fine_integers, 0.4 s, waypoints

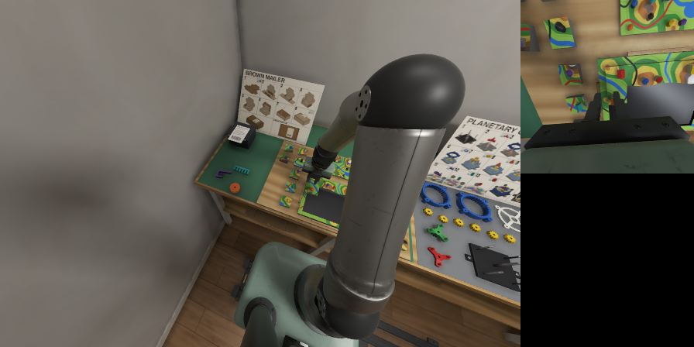R 442 108 72, 0 0 -100, 1 -100 0, 22. Base. Camera -3 176 724, 51 20 -84, 37 -93 0
44242,10830,7198,31378,103,45,2153,0,0,0

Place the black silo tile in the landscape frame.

55968,17599,7196,31373,101,33,2153,0,9,0
